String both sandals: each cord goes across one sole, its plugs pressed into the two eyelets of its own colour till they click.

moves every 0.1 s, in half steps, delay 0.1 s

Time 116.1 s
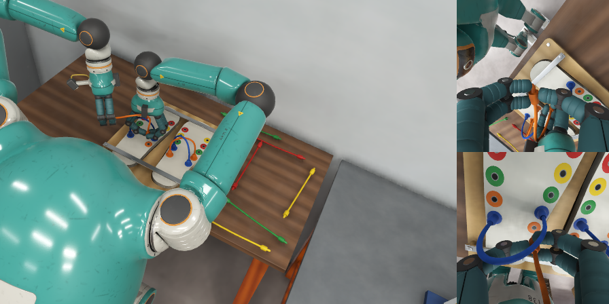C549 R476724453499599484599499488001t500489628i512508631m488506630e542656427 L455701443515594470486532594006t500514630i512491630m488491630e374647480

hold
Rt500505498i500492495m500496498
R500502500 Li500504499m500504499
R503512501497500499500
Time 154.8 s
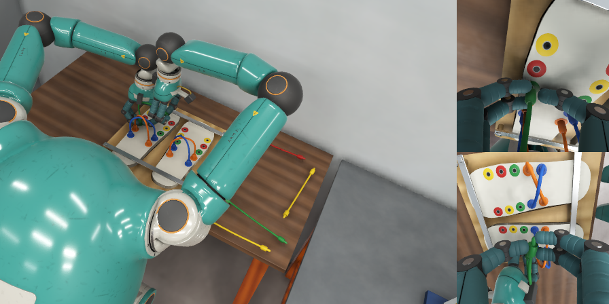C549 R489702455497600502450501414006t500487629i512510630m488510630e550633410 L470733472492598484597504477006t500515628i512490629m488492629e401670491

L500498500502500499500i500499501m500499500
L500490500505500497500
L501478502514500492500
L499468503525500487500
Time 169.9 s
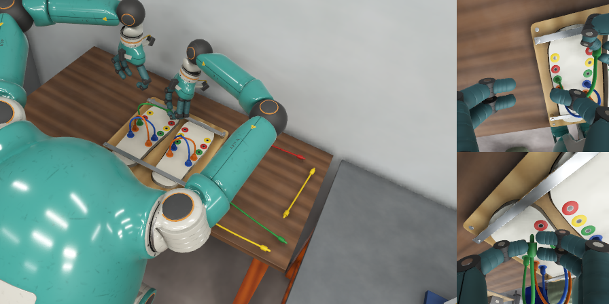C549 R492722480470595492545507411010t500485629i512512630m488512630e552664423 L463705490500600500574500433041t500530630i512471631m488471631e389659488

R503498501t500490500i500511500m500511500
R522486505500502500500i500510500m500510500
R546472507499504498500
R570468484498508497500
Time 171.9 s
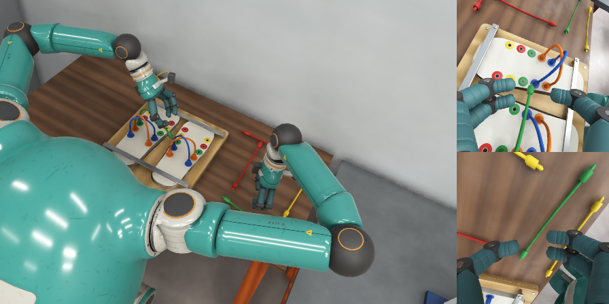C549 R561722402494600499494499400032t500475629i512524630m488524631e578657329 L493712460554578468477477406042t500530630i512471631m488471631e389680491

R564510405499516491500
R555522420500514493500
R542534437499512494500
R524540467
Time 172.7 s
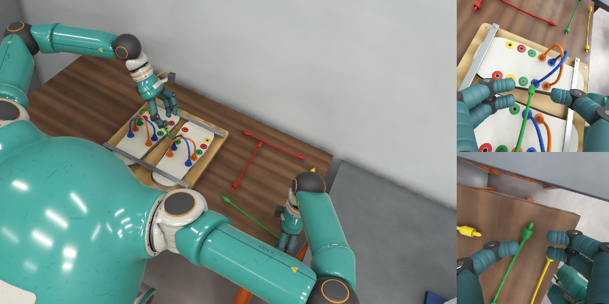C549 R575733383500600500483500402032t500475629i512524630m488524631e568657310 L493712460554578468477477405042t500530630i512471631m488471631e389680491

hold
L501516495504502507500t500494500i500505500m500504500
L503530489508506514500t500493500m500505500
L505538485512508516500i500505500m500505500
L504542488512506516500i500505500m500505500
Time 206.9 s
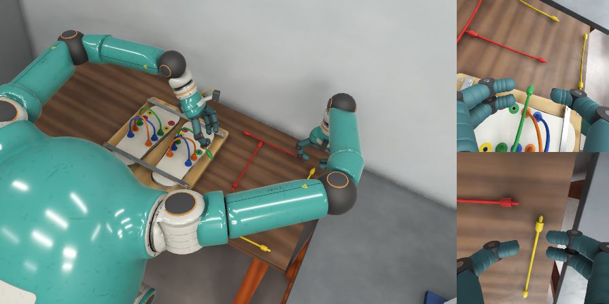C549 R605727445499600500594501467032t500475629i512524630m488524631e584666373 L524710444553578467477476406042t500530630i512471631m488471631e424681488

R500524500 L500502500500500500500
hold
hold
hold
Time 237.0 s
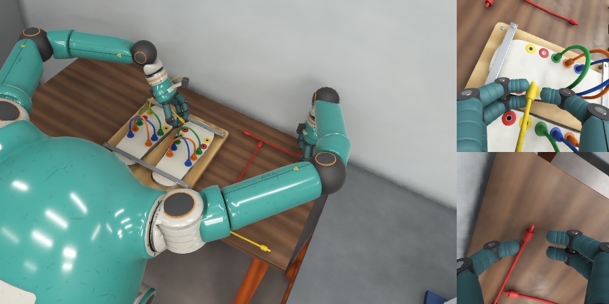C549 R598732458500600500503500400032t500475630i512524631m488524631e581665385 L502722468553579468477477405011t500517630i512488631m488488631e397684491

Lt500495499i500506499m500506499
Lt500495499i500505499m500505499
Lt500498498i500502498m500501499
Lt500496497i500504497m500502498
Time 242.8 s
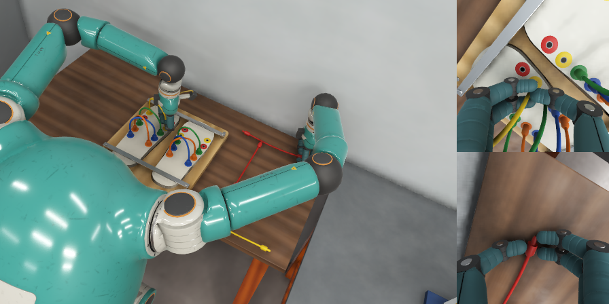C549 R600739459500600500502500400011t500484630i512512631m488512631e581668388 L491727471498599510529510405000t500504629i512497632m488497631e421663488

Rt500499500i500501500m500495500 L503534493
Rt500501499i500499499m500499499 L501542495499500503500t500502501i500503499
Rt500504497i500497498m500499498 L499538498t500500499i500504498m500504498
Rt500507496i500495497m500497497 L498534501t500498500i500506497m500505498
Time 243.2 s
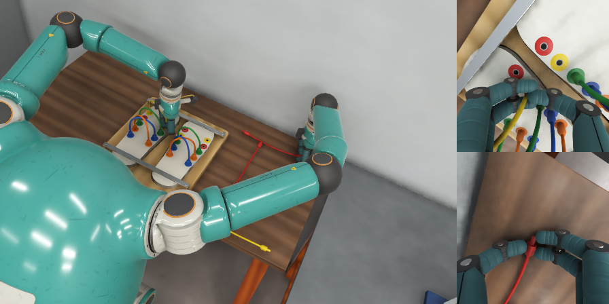C549 R599738459500600500502500400009t500484630i512511631m488509631e581668388 L491730469497599511529511405000t500503626i512498630m488499629e423665488

Rt500507496i500494497m500496497 Li500506498
Rt500506497i500495498
Rm500495498
hold
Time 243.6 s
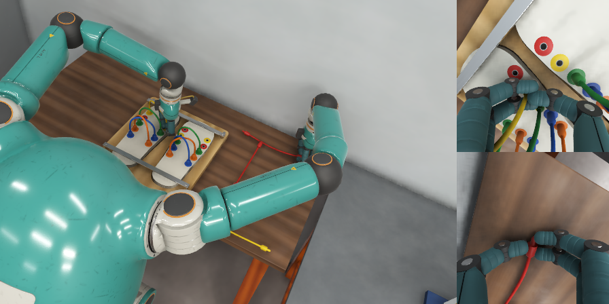C549 R599739459500600500502500400006t500486629i512510630m488509630e581668388 L491730469498599511529511405000t500502624i512498629m488500628e423665488

Ri500495498
R502502503
hold
R502504503
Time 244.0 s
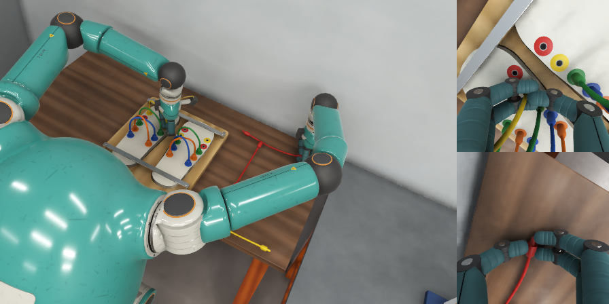C549 R599739459500600500502500400006t500486629i512510630m488509630e581668388 L491731469498599511529511405000t500502624i512499629m488500628e423665488

hold
hold
R498474497 L499514503t500499502
R492444495 L499502503496500500500t500505504i500497500m500495502
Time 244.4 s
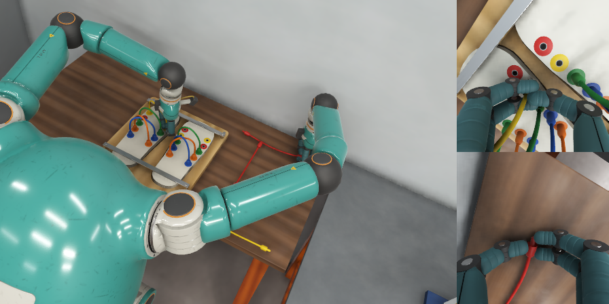C549 R599737458500600500502500400006t500486629i512510630m488509630e581667387 L491730469497599511529511405000t500502624i512499629m488500628e423665488

R487416501 L497490507487500498500t500517506i500483501m500482503
R480400510 L495482510481500495500t500524506i500477501m500477503
R474390515500502500500 L495482508485500495500t500523503m500474501
R467390515498506501500e482452516 L504488502t500514500i500485500m500483500
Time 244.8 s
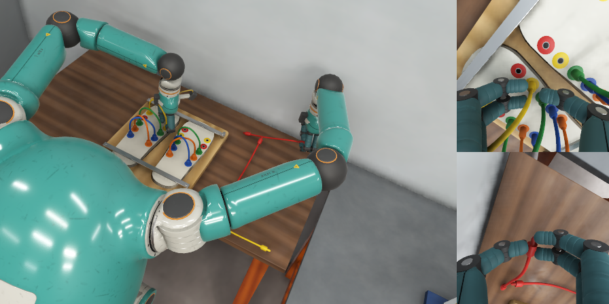C549 R596719459500600501502501400006t500486629i512510630m488509630e580662386 L491728470499600501529501404020t500520630i512482630m488483631e420666489

R456396508497510499500 L529486506t500507500i500491500m500491500
R444402501497514499500 L550476514
R436408494497516499500 L557444517
R428410490496518498500 L547412516500498500500
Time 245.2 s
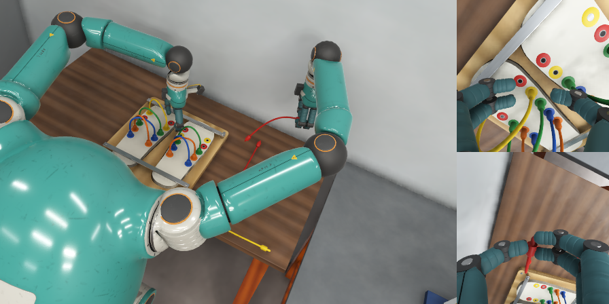C549 R585696460500600499493499400006t500486629i512509630m488509631e577652388 L498723473499600500529500404041t500530630i512471631m488471630e423665487

R425412487496520498500 L518400515503484501500
R423412488496520498500 L486410515504468500500
R420418487496520498500 L462442523505450501500e464456498
R411428488497522499500e472456508 L448478529508434502500
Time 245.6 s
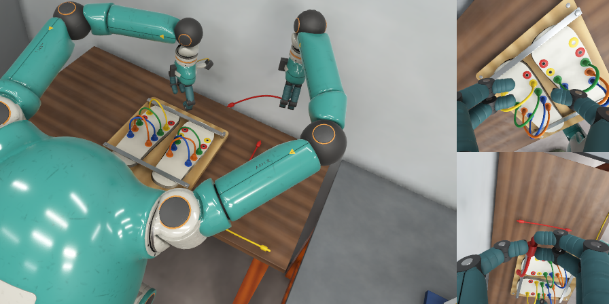C549 R569677457502600497479497402006t500486629i512509630m488509631e573643388 L500703476500600502544502410042t500531630i512471631m488471631e427655484

R402446489498524497500 L444494531509426499500
R393464490498526497500 L444494531509426499500
R387484491496528498500 L442496532509426499500
R387496491496528498500t500506498m500494497 L444496531510428497500
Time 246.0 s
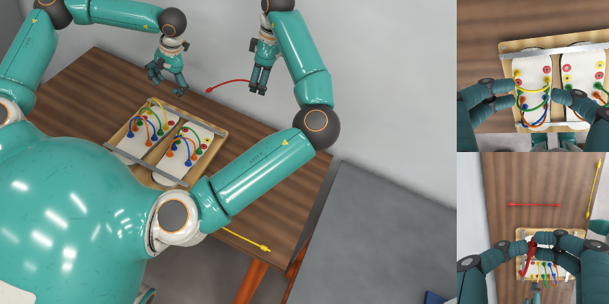C549 R546666454503600495461496408006t500486629i512509630m488509631e567635390 L487701483497600507585506447042t500531630i512471631m488471631e416650485

R385500492498526497500 L449496528510434497500
R384500490498526497500e458470528 L458496523508442498500
R384502490498528497500e452468529 L466498518506456499500
R385506492498528497500e449470531 L475498513505468497500
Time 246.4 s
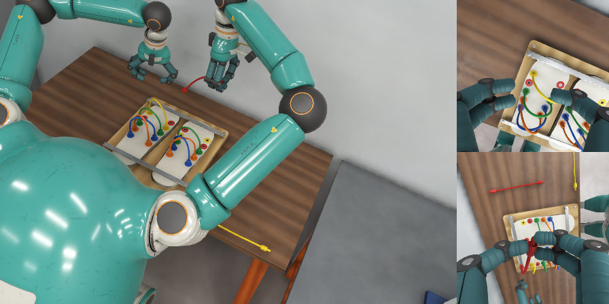C549 R521666451505600491443496418006t500486630i512509630m488508631e559629396 L477700489495599511600506492042t500531630i512471631m488471631e406648486

R390514492498526497500 L488498507503482498500
R397522492498524497500 L497500502
R411530493499520498500
R429532494499516498500
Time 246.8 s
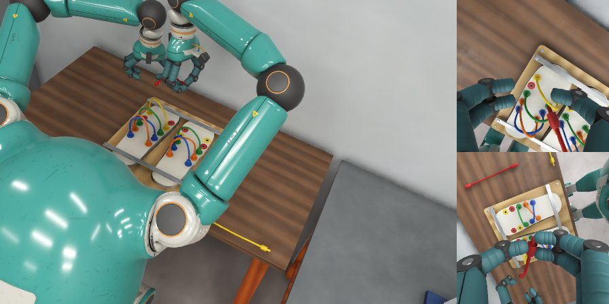C549 R497670449506599488429496430006t500486630i512509630m488508631e547623403 L474700490494599513600505504042t500531630i512471631m488471631e403647486

R451526497500512500500
R468516498500508500500
R485508498
hold
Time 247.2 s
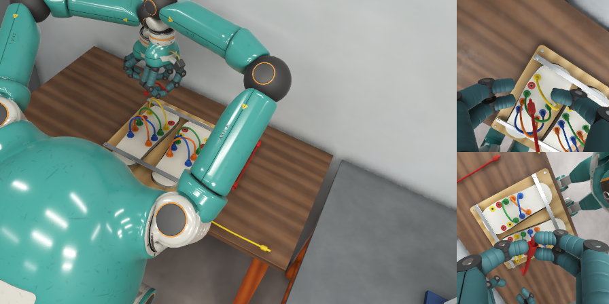C549 R487675448506599487423497436006t500486630i512509630m488508631e541623408 L474700490494599513600505503042t500531630i512471631m488471631e403647486

hold
hold
hold
R498500501
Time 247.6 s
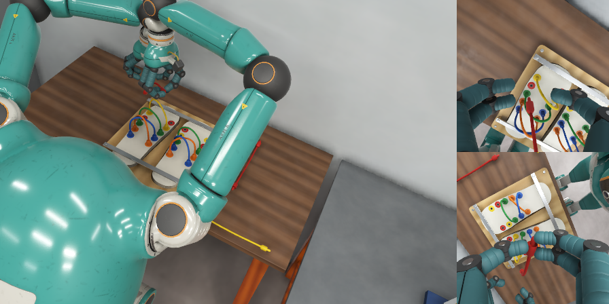C549 R487675448506599487423496436006t500486630i512509630m488508631e541623408 L474700490494599513600505503042t500531630i512471631m488471631e403647486

hold
R499498498
hold
hold
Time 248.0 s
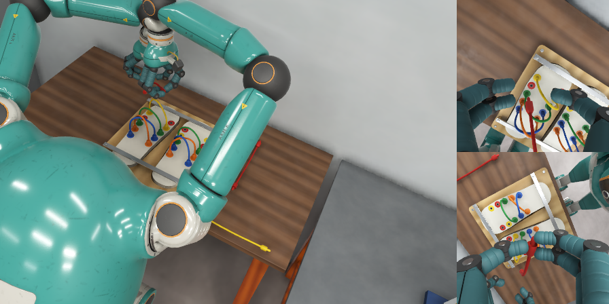C549 R487675448506599487423496436006t500486630i512509630m488508631e541623408 L474700490494599513600505503042t500531630i512471631m488471631e403647486

hold
L500506488501500502500t500492500i500505500m500505500
L500514477
L500518469503498501500i500505500m500505500
L500520469504498502500i500505500m500505500
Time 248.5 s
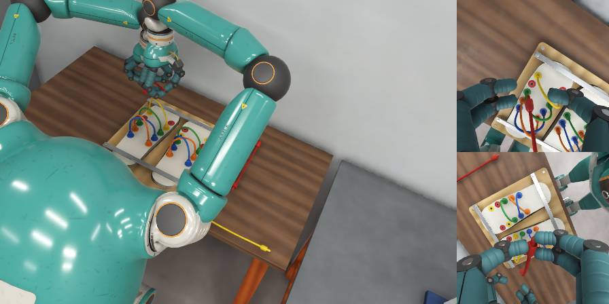C549 R487675448506599487423496436006t500486630i512509630m488508631e541623408 L474701488494599513600506503033t500525630i512474630m488474631e403648486

L498520473504498502500i500505500m500505500
L499518479t500499499i500505500m500505500
L499514487t500498499i500505500m500505500
L498510489t500497500i500505500m500505500
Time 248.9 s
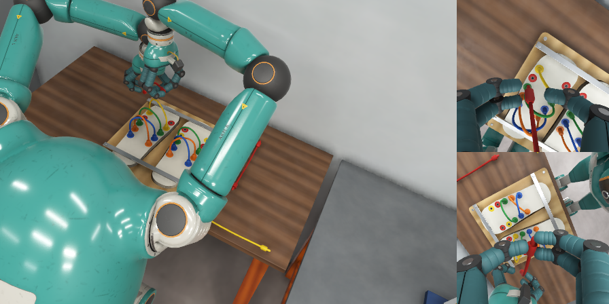C549 R487675448506599487423496436006t500486630i512509630m488508631e541623408 L474705482492598516600507505025t500522630i512480630m488480630e405648486

Lt500497500i500505500m500505500
L502502499t500496500i500505500m500505500
Lt500496500i500505500m500505500
Lt500496500i500505500m500505500
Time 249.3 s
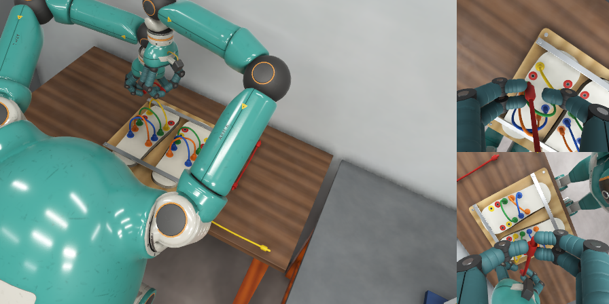C549 R487675448506599487423496436006t500486630i512509630m488508631e541623408 L474707480492598516600507505016t500519629i512486630m488486631e405649486

Lt500496500i500505500m500505500
Lt500496500i500505500m500505500
Lt500496500i500505500m500505500
Lt500500499i500501500m500501500
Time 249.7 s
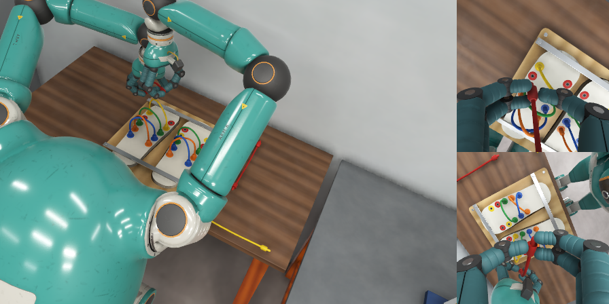C549 R487675448506599487423496436006t500486630i512509630m488508631e541623408 L474707481492598516600507505005t500514630i512491631m488492631e405649486

Lt500498498i500502498m500502498
Lt500495496i500504497m500503497
Lt500493496i500505497m500504497
hold
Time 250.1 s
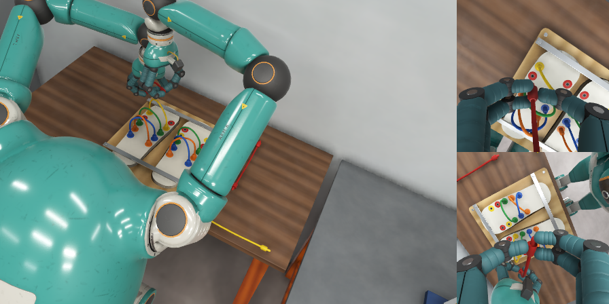C549 R487675448506599487423496436006t500486630i512509630m488508631e541623408 L474707481492598516600507505003t500513629i512492630m488493630e405649486

Lt500494498i500506497m500505498
R498504501 L499500498500504500500
R495518503503504501500 L497502499494522501500m500505498e493500500
R492534507505506501500e513522513 L497504499485542502500
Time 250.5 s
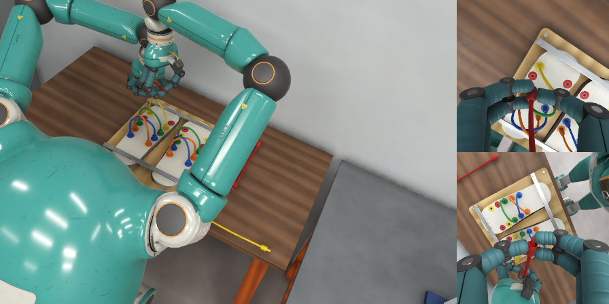C549 R487675448506599487423496436006t500486630i512509630m488508631e541623408 L474707480493598516600507504001t500511628i512493630m488494630e405649486

R489552509509510504500e516528516 L496504500480558502500
R486564511512512504500e518534517 L496506500479568501500
R484568512512512504500e516540523 L496522500480570498500
R484566512512512504500e511532519 L497540499484566496500
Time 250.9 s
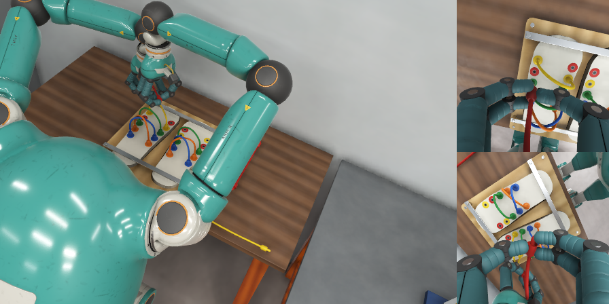C549 R484686450503600493419498441006t500486630i512510630m488508631e543628411 L473708480496600505593506463001t500511628i512493630m488494630e402652487

R486558511511510503500 L498562497487546501500
R489550509509508504500 L497576495489526509500
R492538507507508503500 L499568494490512511500
R494528506504506502500 L499550494490504511500
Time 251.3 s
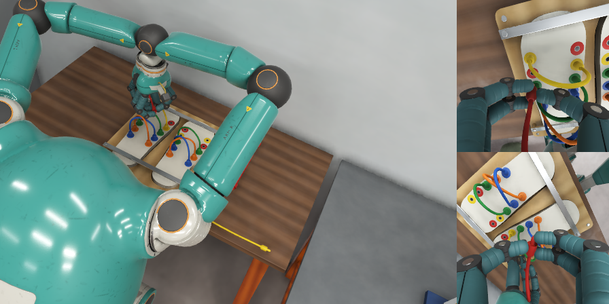C549 R481698453500600501415500448006t500486630i512510630m488508631e545634414 L473720479495600495574501433001t500511628i512493631m488494630e401660490

R495514503 L497526495493500509500
R498504501
hold
Li500507496
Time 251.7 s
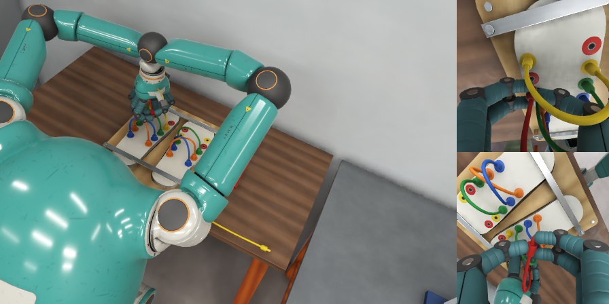C549 R480702453499600503413500450006t500486630i512510630m488508631e545635415 L472727478489599490573501432001t500511628i512493631m488494630e404664490

hold
hold
L502508503499500505500
L504514507496500512500
L502516503
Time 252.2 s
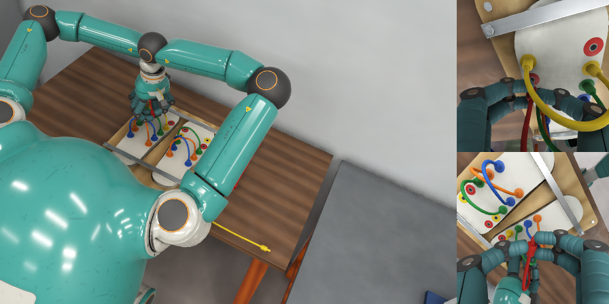C549 R480702453499600503413500450006t500486630i512510630m488508631e545635415 L472728479486598489573502432001t500511628i512493631m488494630e405665490

L498514497t500494497i500506497m500506498
L495512496
L499510498
L502512499
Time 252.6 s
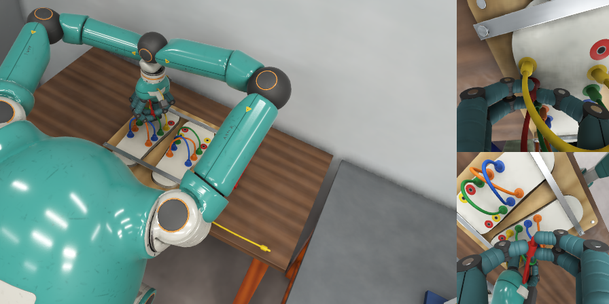C549 R480702453499600503413500450006t500486630i512510630m488508631e545635415 L472731479484598488573503432001t500511628i512493631m488494631e407666491

L502514499
hold
hold
hold
